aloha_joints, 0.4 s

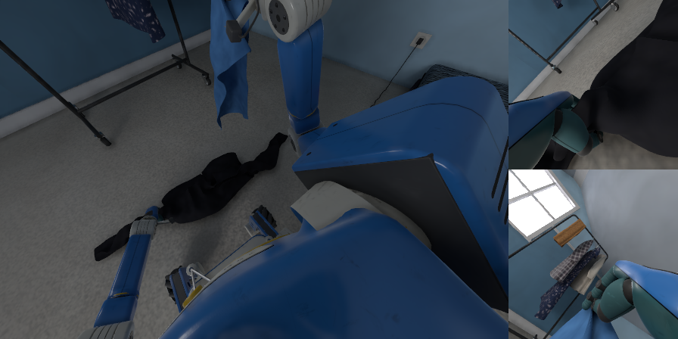R joints 36 32 16 140 20 -84 19, 548 -272 741, 84 0 -54, 54 0 84, 0, tips 7 49 118, 19 35 119, 4 61 124. L joints 14 16 -29 63 0 -35 35, 556 177 11, 2 0 -100, -100 3 -1, 13, tips 18 -41 119, 21 -61 122, 4 -77 123. Torso joints 64. Base. Head -37 59. Camera 105 -42 839, 41 -32 -85, -61 -80 0
[0.245, 0.273, -0.502, 1.094, -0.005, -0.604, 0.610, 0.14, 0.018, -0.041, 0.119, 0.021, -0.061, 0.122, 0.004, -0.077, 0.123, 0.630, 0.564, 0.279, 2.440, 0.357, -1.459, 0.329, 0.00, 0.007, 0.049, 0.118, 0.019, 0.035, 0.119, 0.004, 0.061, 0.124, 0.064, 0.000, 0.000, 0.000, -0.650, 1.022]

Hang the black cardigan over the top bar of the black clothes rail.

[0.242, 0.277, -0.504, 1.102, 0.008, -0.619, 0.604, 0.00, 0.019, -0.063, 0.110, 0.020, -0.039, 0.116, 0.004, -0.063, 0.121, 0.630, 0.564, 0.278, 2.439, 0.357, -1.458, 0.328, 0.00, 0.018, 0.066, 0.109, 0.018, 0.024, 0.113, 0.004, 0.052, 0.120, 0.064, 0.000, 0.000, 0.000, -0.650, 1.022]
